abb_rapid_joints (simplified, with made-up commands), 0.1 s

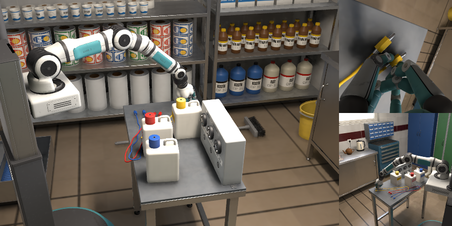R joints -4 77 56 12 26 52, 829 80 21, 37 12 -92, 52 -85 10, 9, tips 0 -19 150, -15 4 116, 8 8 147, -4 7 142, 20 8 90. Torso joints 788. Base. Camera -238 -1560 1071, 43 75 -49, 87 -50 -1
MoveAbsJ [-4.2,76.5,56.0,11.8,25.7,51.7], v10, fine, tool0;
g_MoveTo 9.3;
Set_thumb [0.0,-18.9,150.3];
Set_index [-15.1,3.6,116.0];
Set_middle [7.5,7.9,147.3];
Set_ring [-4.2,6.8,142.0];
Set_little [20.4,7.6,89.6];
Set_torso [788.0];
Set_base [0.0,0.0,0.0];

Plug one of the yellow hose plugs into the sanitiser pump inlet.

MoveAbsJ [-4.2,76.6,55.9,11.8,25.7,51.8], v10, fine, tool0;
g_MoveTo 0.0;
Set_thumb [0.0,2.8,137.6];
Set_index [-17.5,5.8,112.4];
Set_middle [1.6,2.0,143.4];
Set_ring [5.4,-10.1,126.4];
Set_little [19.9,6.7,93.2];
